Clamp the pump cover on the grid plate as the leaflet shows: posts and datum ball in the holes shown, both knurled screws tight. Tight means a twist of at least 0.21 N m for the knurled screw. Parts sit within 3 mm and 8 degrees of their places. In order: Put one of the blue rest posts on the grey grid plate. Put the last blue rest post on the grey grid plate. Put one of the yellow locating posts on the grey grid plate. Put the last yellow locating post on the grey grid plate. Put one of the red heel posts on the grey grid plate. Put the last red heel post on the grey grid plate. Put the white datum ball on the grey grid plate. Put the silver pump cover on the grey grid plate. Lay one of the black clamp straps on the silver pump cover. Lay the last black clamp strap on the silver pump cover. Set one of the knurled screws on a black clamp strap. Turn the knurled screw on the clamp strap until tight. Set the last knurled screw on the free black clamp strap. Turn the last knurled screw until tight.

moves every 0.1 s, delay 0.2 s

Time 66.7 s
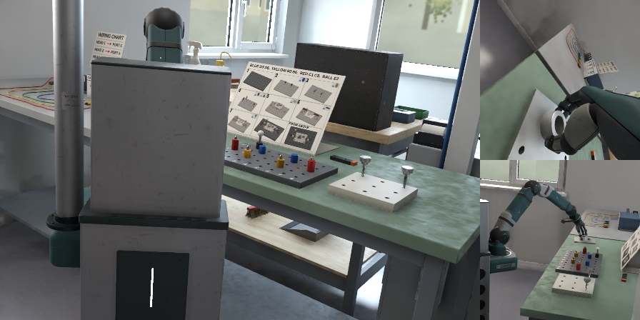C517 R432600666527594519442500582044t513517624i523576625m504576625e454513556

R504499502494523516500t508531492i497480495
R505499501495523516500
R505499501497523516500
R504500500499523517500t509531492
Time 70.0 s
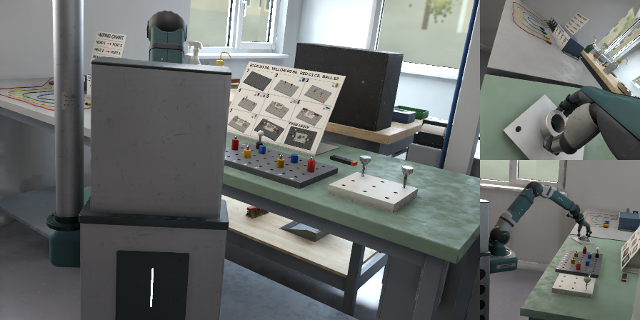C517 R432600667494600500491500600047t515515625i521578626m504577625e455514558

Rt502524495i499483497m500493498
R500498499t503533491i499478494m500489497
R500495499t503531492i499479495
R500490500t503532491i499477494m501488497
R501484500500500500500
R503476498
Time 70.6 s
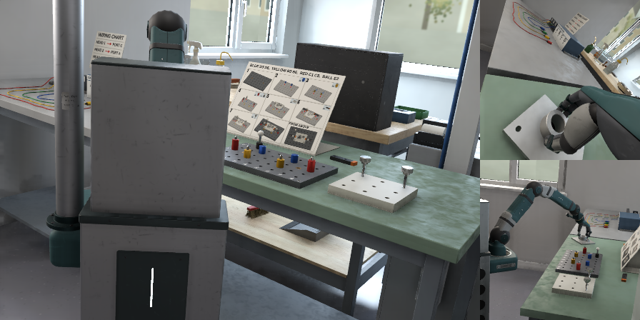C517 R432599667495600500491500600043t515517624i521576625m504575625e455514558

R508469495
R519465488500502499500
R530465481500504499500
R540472474500505499500
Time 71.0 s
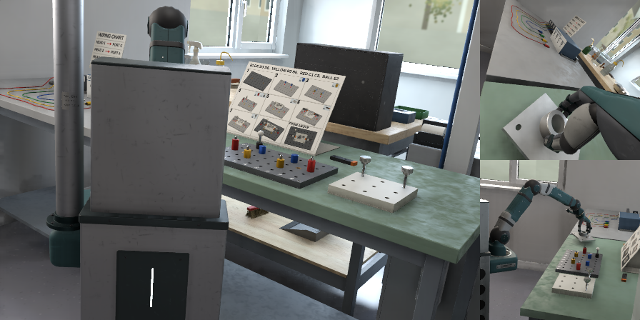C517 R436589665495600500492500600043t515517624i521576625m504575625e457510553

R545479471500506498500
R549486469499506498500
R550490469499507498500
R551493468499508498500
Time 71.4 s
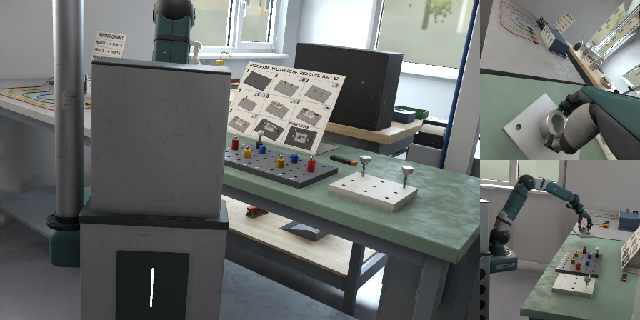C517 R450580655496600501498499600043t515517624i521576625m504575625e461504543

R552494468500508498500
R552494468500508498500
R552494467499509498500
R552494467499509498500
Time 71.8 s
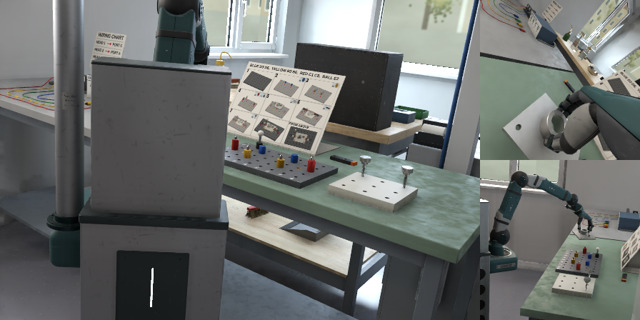C517 R473578642499600501511499599043t515517624i521576625m504575625e466498528

R553495467499510498500
R553495468499510498500
R553495468499510498500
R553494467499511498500
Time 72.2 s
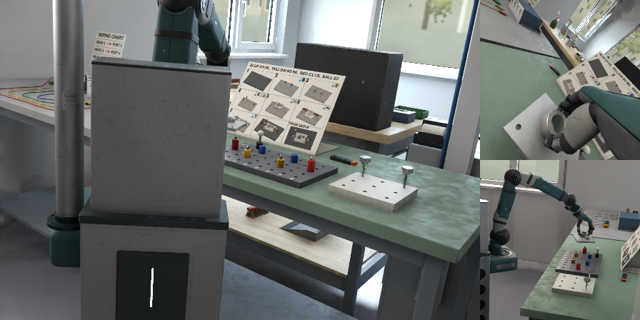C517 R490576631501600501523499597043t515517624i521576625m504575625e468497521

R553496466499511498500
R553498466499511498500
R552502467498511498500
R547506471498510498500
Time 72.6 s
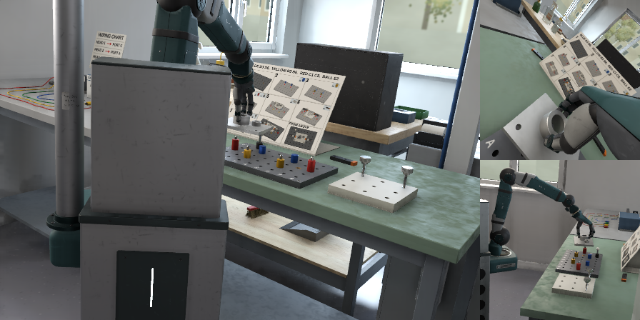C517 R510575619503600500537499593043t515517624i521576625m504575625e468496514

R540511475499508498500
R527514482499506499500
R516513489
R508508495
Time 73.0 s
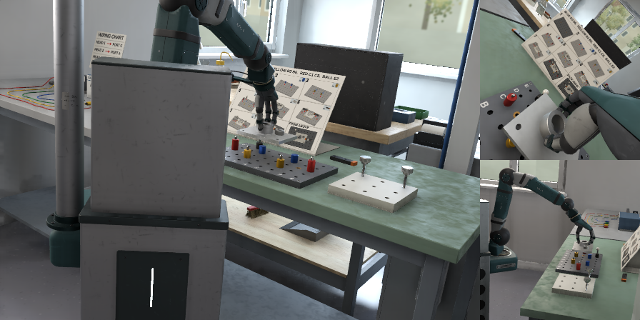C517 R527579609504600498549500587043t515517624i521576625m504575625e469496513

hold
hold
hold
hold
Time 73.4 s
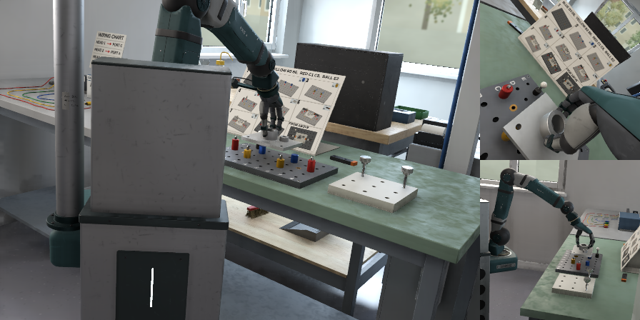C517 R530582607504600497550500586043t515517624i521576625m504575625e470496514

hold
hold
R502498499
R502498499500500500500
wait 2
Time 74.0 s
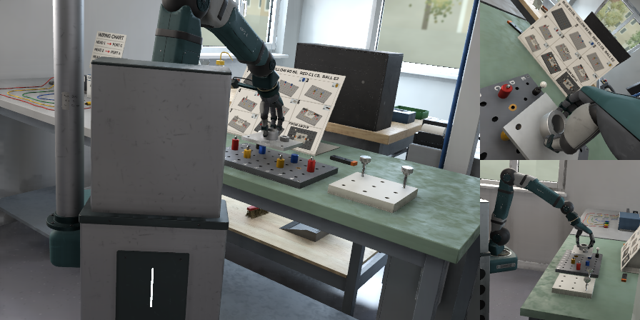C517 R530582607505600497550500586043t515517624i521576625m504575625e470496514

R501504499500501500500
R502510499500502501500
R502511499
R502508499
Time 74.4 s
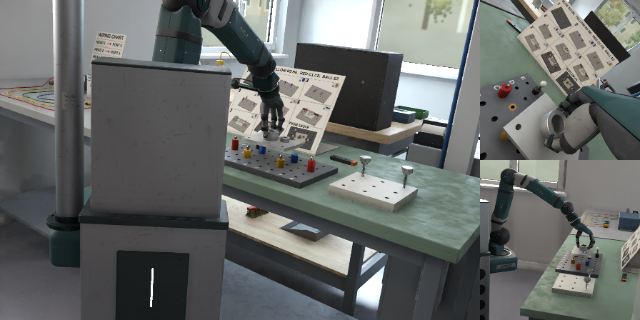C517 R530584607504600497551501586043t515517624i521576625m504575625e471496515

R501506499
R500506499
R500505499
R500504499
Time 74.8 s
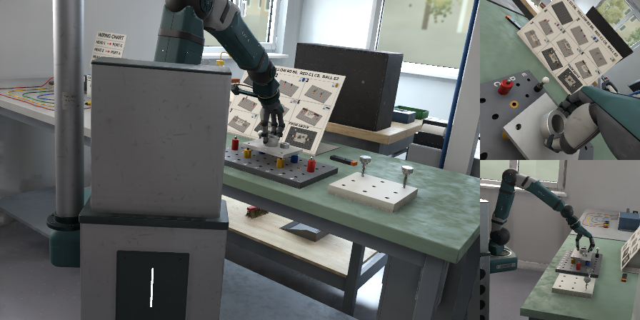C517 R530588607503600497552501586043t515517624i521576625m504575625e472496517

R501502500
hold
hold
hold
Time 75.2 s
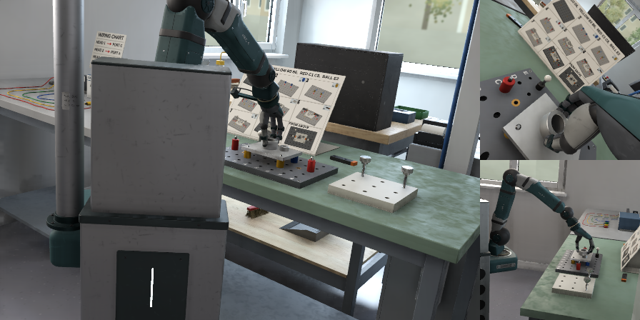C517 R530589607503600497552501586044t515517624i521576625m504575625e472496517

Rt501517497i500489499m500494499
Rt499500500i500499500m500499500
R500498499t500498500i500502500m500502500
Rt500496500i500504500m500504500
Rt500490500i500510500m500511500
R501498500t500490500i499512500m500511500
R501491500t500494500i499506500m500507500
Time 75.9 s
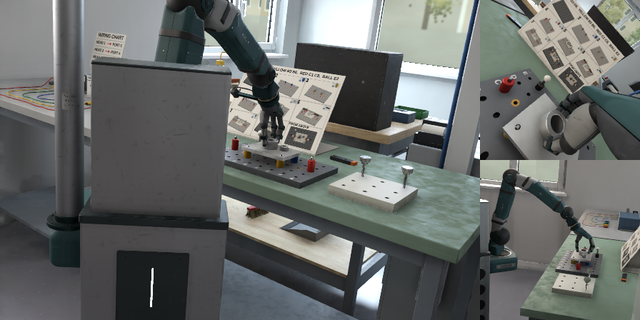C517 R530589607503600497552501586050t515514624i522579625m504578625e472496517

R502484500i500501500
R505482501500501500500t500501500i500498500
R509485503
R508491503500501500500
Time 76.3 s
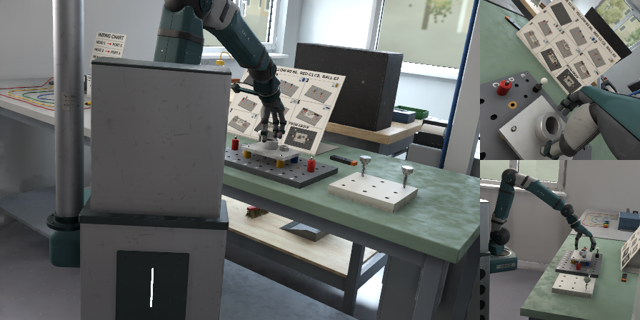C517 R531584607504600497552501585066t515506625i521587625m504587625e472496516

hold
R500500500
hold
hold
hold
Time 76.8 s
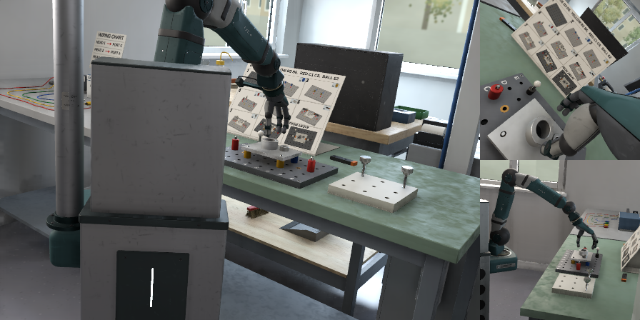C517 R533581608504600497553501585065t515507625i521587625m504587625e472496516

hold
R499500500
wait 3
Ri500501500m500499500
Rt501496501i499506501m500487496
Rt500489500i496512500m501466480
Rt500484499i495515499m502460461
Rt500485498i495513498m502471458
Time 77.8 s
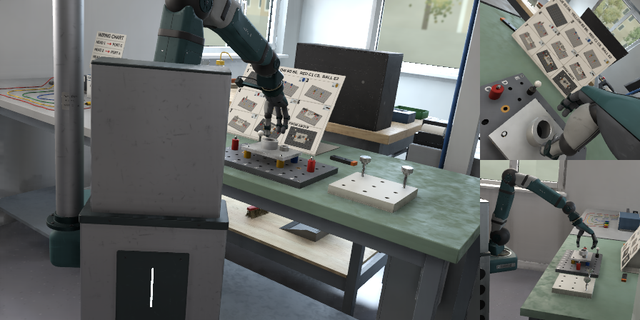C517 R533581608504600497553500585065t515505625i520591626m504579623e472496516

hold
Ri499503499
Rm500499494
Rm500500496
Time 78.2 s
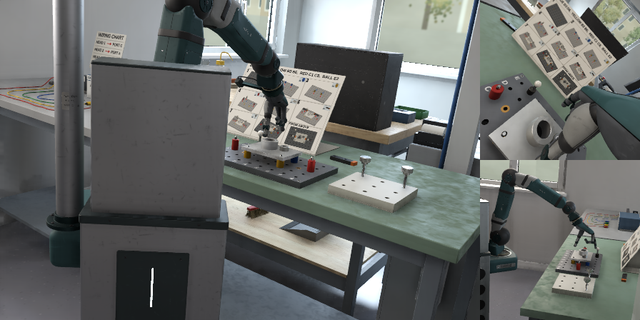C517 R533581608504600497553500585071t515488623i515606624m506543579e472496516

hold
R505499502500501500500t500511501i500488502
R515498506500502500500
R528500510500503500500t500514501i500487501
